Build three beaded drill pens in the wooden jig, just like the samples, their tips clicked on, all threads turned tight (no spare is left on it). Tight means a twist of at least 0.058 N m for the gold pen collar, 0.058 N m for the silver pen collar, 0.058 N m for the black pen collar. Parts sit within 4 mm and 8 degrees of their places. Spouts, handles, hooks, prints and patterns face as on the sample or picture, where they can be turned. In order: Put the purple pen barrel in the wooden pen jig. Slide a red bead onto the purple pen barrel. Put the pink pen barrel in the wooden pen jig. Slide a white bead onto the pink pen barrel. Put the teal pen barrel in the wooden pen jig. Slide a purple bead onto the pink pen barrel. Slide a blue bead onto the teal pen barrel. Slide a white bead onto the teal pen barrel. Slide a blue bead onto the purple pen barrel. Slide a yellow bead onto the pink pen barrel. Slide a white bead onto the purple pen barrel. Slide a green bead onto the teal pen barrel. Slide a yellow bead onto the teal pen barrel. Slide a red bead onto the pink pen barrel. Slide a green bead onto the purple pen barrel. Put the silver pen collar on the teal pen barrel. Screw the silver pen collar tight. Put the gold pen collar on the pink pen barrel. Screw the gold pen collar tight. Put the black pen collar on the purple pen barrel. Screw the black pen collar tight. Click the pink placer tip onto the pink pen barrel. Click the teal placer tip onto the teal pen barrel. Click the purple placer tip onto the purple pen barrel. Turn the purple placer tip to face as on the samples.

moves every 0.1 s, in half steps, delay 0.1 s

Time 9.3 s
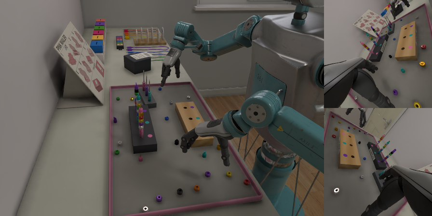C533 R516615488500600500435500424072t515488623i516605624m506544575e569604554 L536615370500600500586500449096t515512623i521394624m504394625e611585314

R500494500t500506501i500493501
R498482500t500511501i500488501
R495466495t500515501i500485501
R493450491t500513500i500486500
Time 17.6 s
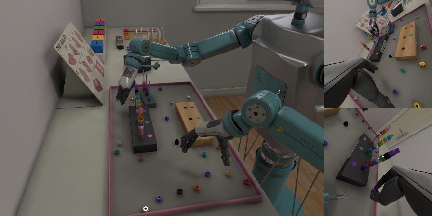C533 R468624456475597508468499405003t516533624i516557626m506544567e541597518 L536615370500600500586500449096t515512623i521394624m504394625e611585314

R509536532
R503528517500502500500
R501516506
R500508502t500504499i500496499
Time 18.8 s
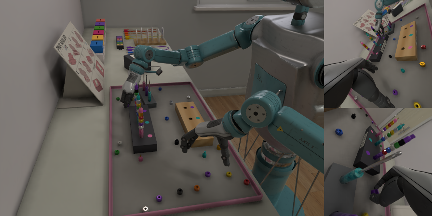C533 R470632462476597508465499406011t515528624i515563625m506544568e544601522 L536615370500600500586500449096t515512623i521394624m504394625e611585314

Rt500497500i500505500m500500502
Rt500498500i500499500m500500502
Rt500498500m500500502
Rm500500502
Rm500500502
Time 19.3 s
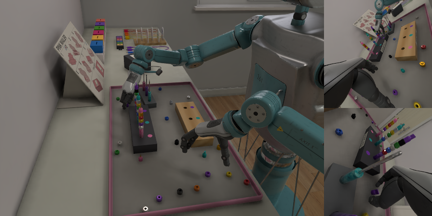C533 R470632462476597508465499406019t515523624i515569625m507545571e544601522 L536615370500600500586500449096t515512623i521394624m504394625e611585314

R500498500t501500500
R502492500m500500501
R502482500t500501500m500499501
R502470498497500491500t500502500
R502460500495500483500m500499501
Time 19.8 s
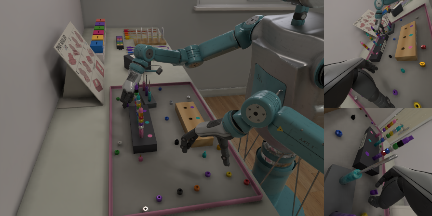C533 R470629462476597508465499406018t515523624i515569625m507544573e543599522 L536615370500600500586500449096t515512623i521394624m504394625e611585314

R496456501490500476500
R491458503489500472500
R491466503490500474500
R493476503493500481500
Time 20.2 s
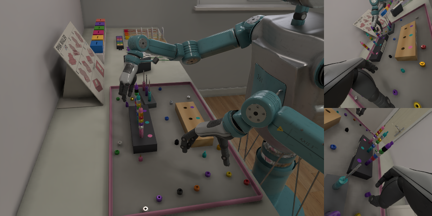C533 R470622462491600502465499406016t515525624i515569625m507543574e539593519 L536615370500600500586500449096t515512623i521394624m504394625e611585314

R496488501
hold
hold
hold
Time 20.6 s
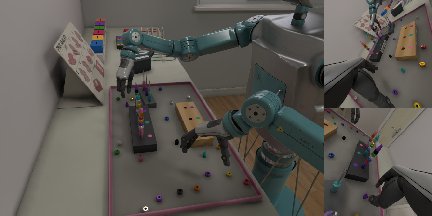C533 R469618463500600499465499406016t515525624i515569625m507543574e537589516 L536615370500600500586500449096t515512623i521394624m504394625e611585314

hold
Li501500500
Li502500500m501500500
Li502500500m502500500
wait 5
Rt500499501i500502501m500500501
Rt499492502i500511502m499501511
Rt499479502i503522502m498512533
Rt500470499i506529499m498539546
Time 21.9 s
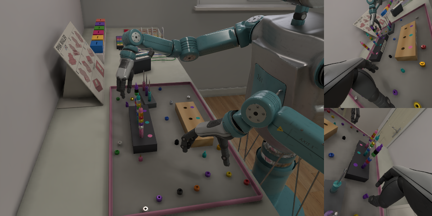C533 R469619463500600500465499406025t515520626i515577627m506543582e537589516 L536615370500600500586500449096t515512623i523394624m506394625e611585314

Rt501472497i506523497m498557537
Ri506514497m502548516
Rt500492498m502527502
Rm502511499
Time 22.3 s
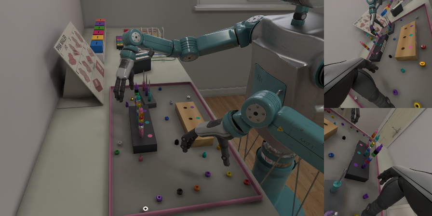C533 R469619463500600500465499406096t515489624i523605625m505600626e537589516 L536615370500600500586500449096t515512623i523394624m506394625e611585314

hold
R502496500t500505501i500495501m500493500 L501498504t500495501i500509501m500506500
R504490501t500511501i500489501m500488500 L502492511t500490501i500514501m500511500
R506484503t500512501i500488501m500488500 L506488521500506500500t500488501i501513500m500512500
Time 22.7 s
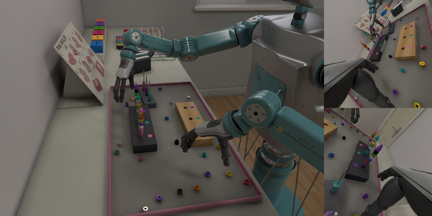C533 R470618463500600500465499406096t515491624i524602625m506602625e537589516 L536615370500600500586500449095t515509624i523401625m506397625e611585314

R507480507t500513500i500489500m500488500 L513490533500516500500t500487500i501511500m500512500
R508480510t500512500i500489500m500488500 L515496541500526500500t500488500i500512500m500512500
R510480510t500512500i500490500m500488500 L515500543500528500500t500488500i500513500m500512500
R513480508t500512500i500489500m500488500 L515500543500528500500t500488500i500512500m500512500
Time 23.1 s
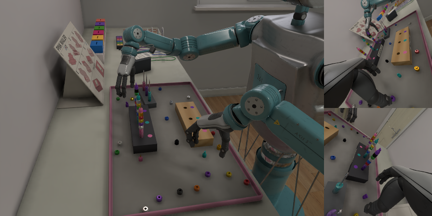C533 R471614464500600500465499406063t515507624i524586626m506585625e537589518 L539613377500600500579500438063t515493624i524417625m506414625e607587316

R513482508t500511500i500489500m500488500 L515502543500528500500t500489500i500512500m500512500
R512482510t500510500i500488500m500488500 L516504545500528500500t500490500i500505500m500512500
R512484510t500509500i500494500m500495500 L515504543500528500500t500491500i500505500m500505500
R512484510t500502500i500494500m500496500 L515504541500528500500t500497500m500505500
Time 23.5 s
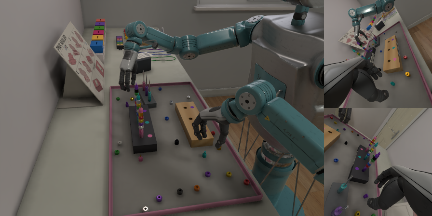C533 R474611466499600500465499406039t515519624i524574626m506572626e537589520 L541614386500600500567500426038t515481624i524429625m506427625e603589318

R512484510t500503500 L515504543502528500500t500497500
R512482510i500497499m500498499 L515506543502528500500i500502500
R515482509t500507499i500496499m500496499 L515506543500528500500t500493499i500504499m500503499
R515484509t500501500i500499500m500499500 L515506543500528500500t500499500i500501500m501501500
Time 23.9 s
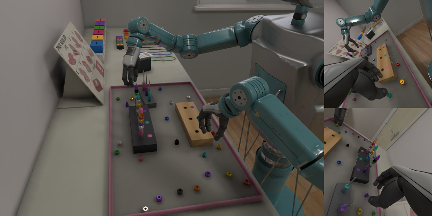C533 R477607468500600500465499406028t515524625i524567625m506568625e538588524 L545615396499600500548500412029t515476625i524433625m506432625e596593323

R514484511t500501500i500501500 L515506543500528500500t500499500i500499500
R514484511t500499500 L515508543500528498500t500501500m500499500
R514484511i500501500m500501500 L515510541500528498500
R512484510 L515512541500528500500
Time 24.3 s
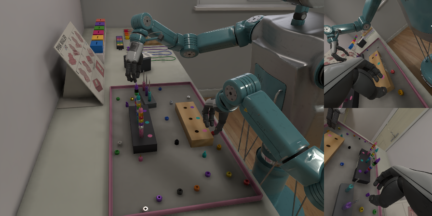C533 R479604470499600500465499406026t515526624i524567625m506567625e539588526 L548616404500600500531500405026t515474624i524433625m507433625e591595326

R514484513500504500500 L515512541500528500500
R516486513500506500500 L513516541500528500500
R516488513500506500500 L514520539500528500500
R516490511500504498500 L511522530500522500500
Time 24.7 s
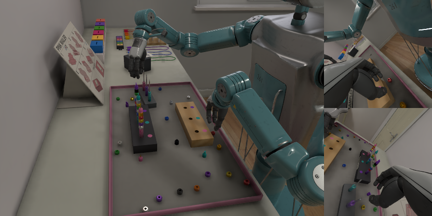C533 R483600473499600500462499407027t515526624i524568625m506568625e540588530 L551619413500600500509500400027t515474624i524432625m506432625e584599334

R518492511500504498500 L507522517500514500500
R518498513500506500500 L503516509500508500500
R518504515500506500500 L501508504
R514510513500506500500 L500504502
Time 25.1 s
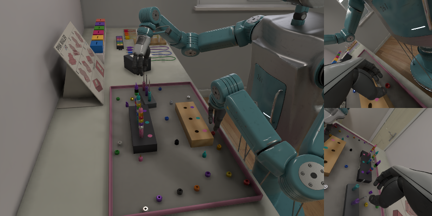C533 R486599475499600500459499409027t515526624i524568625m506568625e543590534 L552623417500600500499500400027t515474624i524432625m506432625e583601336

R513516508 L500502500
R509520506500504500500
R507522505500506500500
R505522505500506500500
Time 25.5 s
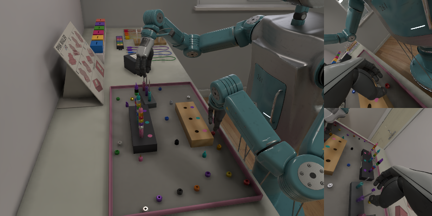C533 R489602477500600500456500410027t515526624i524568625m506568625e545592536 L552624417500600500499500400027t515474624i524432625m506432625e583601336

R504524503500506500500
R502524502500506500500
R502524500500506500500
R502522500
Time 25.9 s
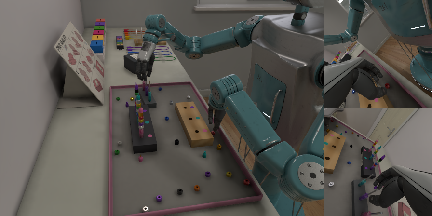C533 R490607478499600500452500412027t515526624i524568625m506568625e547595538 L552624417500600500499500400027t515474624i524432625m506432625e583601336

R500518500500504500500
R500514500
R500508500
hold
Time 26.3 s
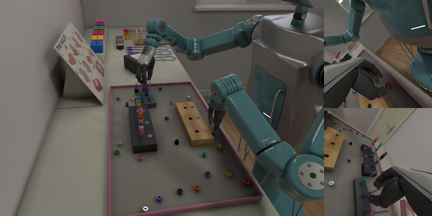C533 R490611478500600500450500414027t515526624i524568625m506568625e549597538 L552624417500600500499500400027t515474624i524432625m506432625e583601336

hold
R500500500
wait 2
R502512500
R502524500
R502532500
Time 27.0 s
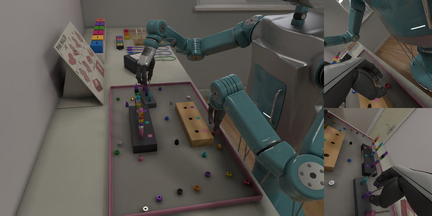C533 R490612478499600500450500414027t515526624i524568625m506568625e549597538 L552624417500600500499500400027t515474624i524432625m506432625e583601336

R502534500
R500528500
R500518500
R500508500
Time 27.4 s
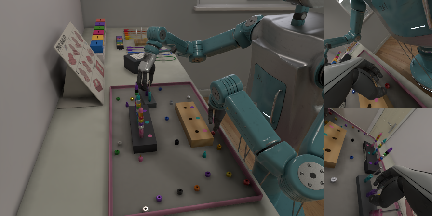C533 R490618478500600500450500414027t515526624i524568625m506568625e551600539 L552624417500600500499500400027t515474624i524432625m506432625e583601336

hold
hold
Rt500502500i500498500m500498500
Rt500504500i500496500m500495500
Rt500504500i500496500
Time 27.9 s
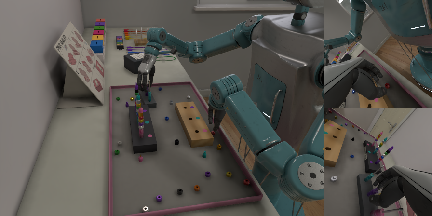C533 R490619478499600500450500414023t515528624i524566625m506566625e552601539 L552624417500600500499500400027t515474624i524432625m506432625e583601336

Rt500504500i500495500m500495500
Rt500504500i500495500m500495500
Ri500495500m500495500
Rt500504500i500495500m500495500
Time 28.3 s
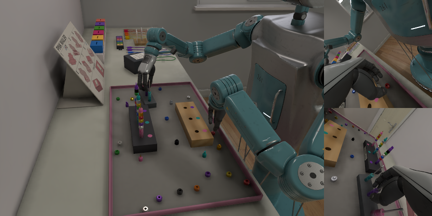C533 R490619478500600500450500414012t516532624i524560625m506559625e552601539 L552624417500600500499500400027t515474624i524432625m506432625e583601336

Rt500504500i500496500
Ri500497500
Rt500502499i500499499m500499499
Rt500506498i499497499m500496498
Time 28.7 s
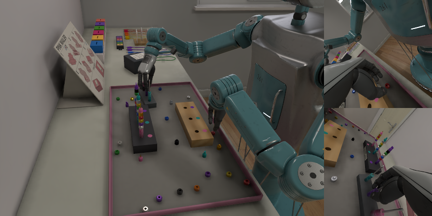C533 R490619478499600500450500414008t516534625i524557626m506557626e552601539 L552624417500600500499500400027t515474624i524432625m506432625e583601336

Rt501511496i499496498m500495497
hold
Rt500510497i499495498m500494498
hold
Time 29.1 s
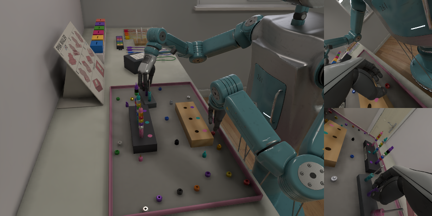C533 R490619478499600500450500414005t516536624i524556625m506556625e552601539 L552624417500600500499500400027t515474624i524432625m506432625e583601336

hold
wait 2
R500498500
R500492500
R500482500
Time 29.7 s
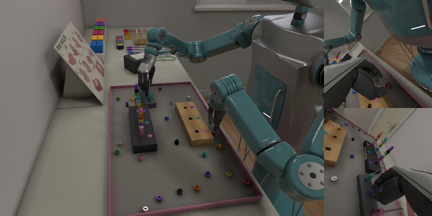C533 R490619478499600500450500414005t516536624i524556625m507556625e552600539 L552624417500600500499500400027t515474624i524432625m506432625e583601336

R500470500
R500464500
R500466500
R502468500
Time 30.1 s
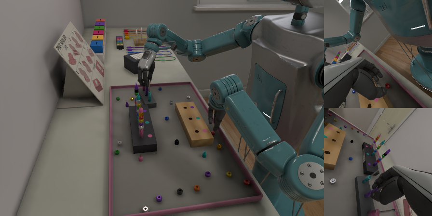C533 R490613478499600500450500414005t516536624i524556625m507556625e550598539 L552624417500600500499500400027t515474624i524432625m506432625e583601336

R505454497
R509436493
R525426482
R542432471
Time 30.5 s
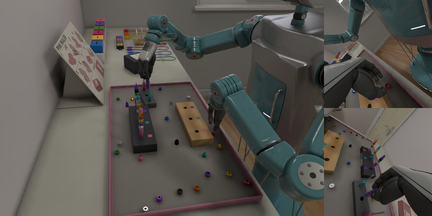C533 R492602477499600500449500414005t516536624i524556625m507556625e546593537 L552624417500600500499500400027t515474624i524432625m506432625e583601336

R562456456
R577486444
R584514439
R584532439
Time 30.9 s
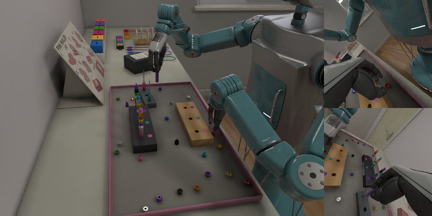C533 R505595467499600500449499414005t516536624i524556625m507556625e545594535 L552624417500600500499500400027t515474624i524432625m506432625e583601336

R583542441498500498500
R581546443
R572542450
R558536457
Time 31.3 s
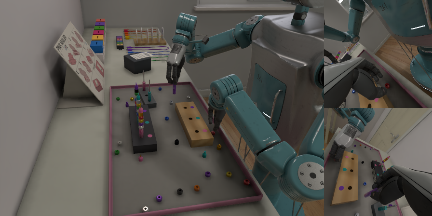C533 R522604455500600499449499414005t516536624i524556625m507556625e547601530 L552624417500600500499500400027t515474624i524432625m506432625e583601336

R539528472
R521520485
R509510493
Ri499496499m499494497
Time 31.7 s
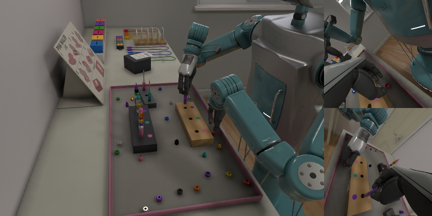C533 R529609450500600499449499414005t516536624i524556625m507556625e548604528 L552624417500600500499500400027t515474624i524432625m506432625e583601336

hold
hold
hold
R500504500
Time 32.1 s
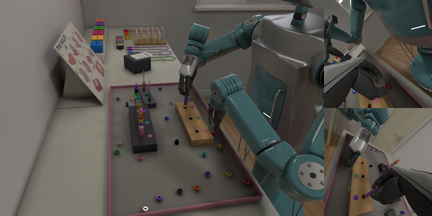C533 R530609450500600499449499414005t516536624i523556625m506556625e549604528 L552624417500600500499500400027t515474624i524432625m506432625e583601336

R500508498
R500512498
R498512498
R498512500
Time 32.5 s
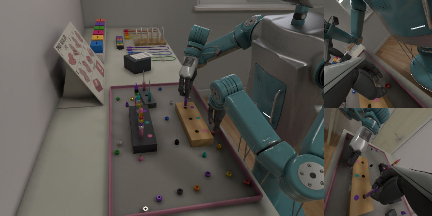C533 R530610449500600499449500414005t516536624i523556625m506556625e549605528 L552624417500600500499500400027t515474624i524432625m506432625e583601336

R500510500
R500510500
R500512500
R500512500
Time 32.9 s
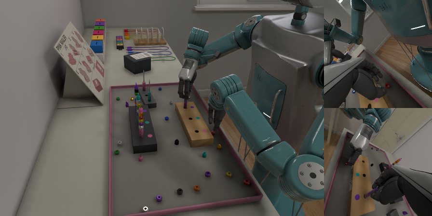C533 R530613449500600499449500414005t516536624i523556625m506556625e551606529 L552624417500600500499500400027t515474624i524432625m506432625e583601336

R500510500
R500506500
hold
hold
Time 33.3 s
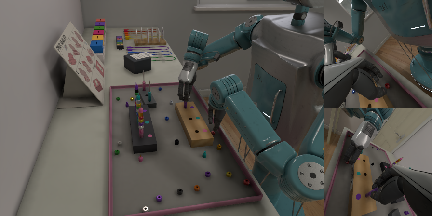C533 R530615449500600499449499414005t516536624i523556625m506556625e551607530 L552624417500600500499500400027t515474624i524432625m506432625e583601336

R500502500 L500502500
R502508500 L502512500
R502514500 L502524498
R502516500 L502532498
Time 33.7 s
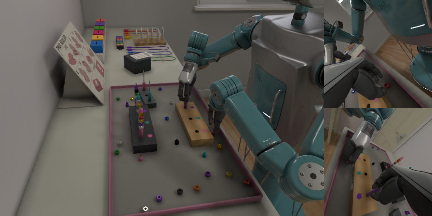C533 R530616449500600499449500414005t516536624i523556625m506556625e552607530 L553625417500600500499500400027t515474624i524432625m506432625e584601336

R500516498t499507498i500497499m500496498 L500534498
Rt500502499i500499499m500499499 L500526500
R502504500t500499500i500501500m500501500 L500516500
Rt500499500i500502500m500501500
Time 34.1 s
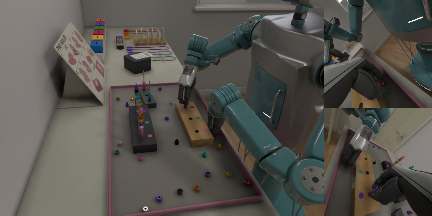C533 R530619449500600499449499414007t516535624i524556625m506556625e553609531 L553631417500600500499500400027t515474624i524432625m506432625e586604336

Rt500499500i500502500m500502500
Rt500498500i500503500m500502500 L500500500
Rt500494500i500506500m500508500 Lt500496500i500505500m500504500
Rt500492500i500508500m500509500
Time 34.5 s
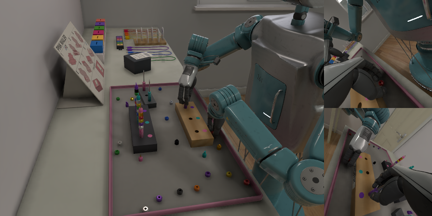C533 R530619449500600499449499414014t516532624i524561625m506560625e553609531 L553632417500600500499500400025t515473624i524434625m506433625e587604336

Rt500494500i500507500 Lt500496500i500505500m500504500
Lt500496500i500505500m500504500
Li500505500m500504500
Rm500501500 Lt500497500i500505500m500504500
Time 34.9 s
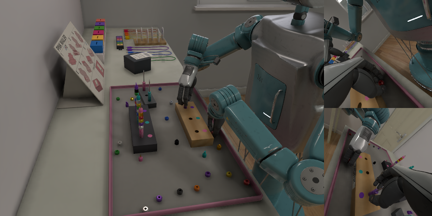C533 R530619449500600499449499414026t516526624i524567625m506567625e553609531 L553632417500600500499500400015t516468624i524440625m506438625e587604336

Rt499500500 Lt500496500i500504500m500504500
Lm500505500
Lt500498499m500501499
Lt500494497i499503498m500502498
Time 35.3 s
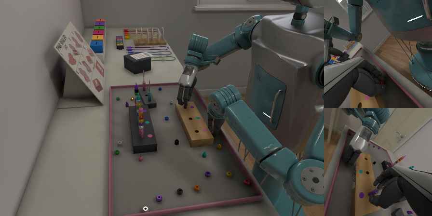C533 R530619449500600499449499414027t515526624i524568625m506568625e553609531 L553632417500600500499500400010t516467625i524443626m506442625e587604336

Lt501489496i498505498m500503498
hold
R500494500 Lm500504498
R500484500 Li499506498
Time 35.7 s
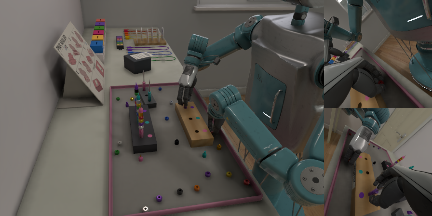C533 R530619449500600499449500414027t515526624i524568625m506568625e553609531 L553632417500600500499500400008t515465623i523443625m506441625e587604336

R500466500500502500500
R500444500500504500500
R498426502500506500500
R495416503500508500500e454442484
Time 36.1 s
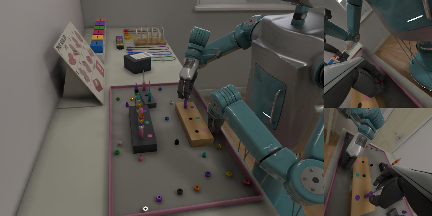C533 R530608449500600499447499415027t515526624i524568625m506568625e548604527 L553632417500600500499500400008t515465623i524444625m506442624e587604336

R485426514500510500500e461432503 L500496500
R469446529500510500500e480448521 L500486500
R449468548500510500500 L500470502500496500500
R432484563500512500500 L497450504500488500500
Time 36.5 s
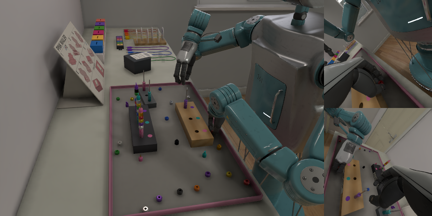C533 R524596455500600499441499419027t515526624i524568625m506568625e543593531 L553629417500600500500500400008t515465623i524444625m506442624e586603336

R421490571500512500500 L495432507500480500500
R418492575500514500500 L489416514500474500500
R418492575500514500500 L481408525500470500500
R418492575502514500500 L471410540500468500500
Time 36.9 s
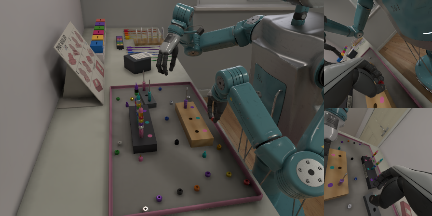C533 R510594468500600499435499424027t515526624i524568625m506568625e546591538 L551615419500600500515500401008t515465623i524444625m506442624e581599337

R418494575502512500500 L460426554500468500500
R423498572500512502500 L450444566502468500500
R432518561500512502500 L444462576502468500500
R447546548500512502500 L442476579500468500500
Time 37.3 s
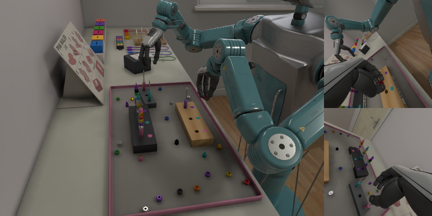C533 R491594485500600499428500431027t515526624i524568625m506568625e548588544 L541599433500600500540500408008t515465623i524444625m506442624e564589351

R464568532502510500500 L445488574500470500500
R481574517502510500500 L452494565500474502500
R493562505 L465500547502482502500
R500542500500504502500 L479504529
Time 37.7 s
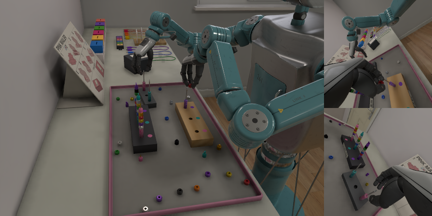C533 R486607489500600500423500436027t515526624i524568625m506568625e551592546 L532597446500600499555499416008t515465623i524444625m506442624e558586363

R500522500 L489506514
R500510500 L495504505500500500500
R500504500
L498500500
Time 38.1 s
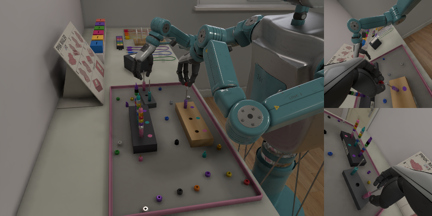C533 R486611489500600500423499437027t515526624i524568625m506568625e554595547 L529598448500600500557500418008t515465623i524444625m506442624e557585367

hold
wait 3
L502500500
L504502503
L505506505
